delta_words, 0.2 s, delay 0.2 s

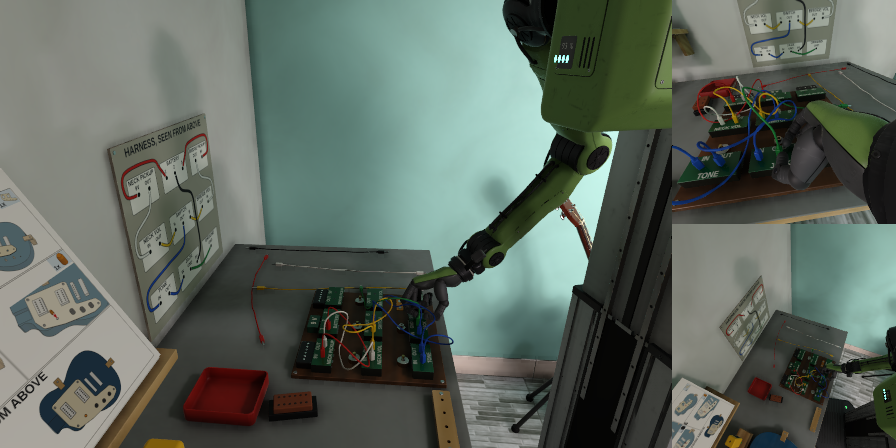R 178 572 812, -30 79 -54, -88 -1 47, 5, tips 18 31 106, 19 58 108, 7 45 63, -10 43 56. Base. Camera 1412, -1 38 92, 100 2 0

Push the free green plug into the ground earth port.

R left 6 up 47 away 17 tipnear 2 ccw 1 tipright 2 open 5t499498500i498507499m499499510r500498508 B500500500
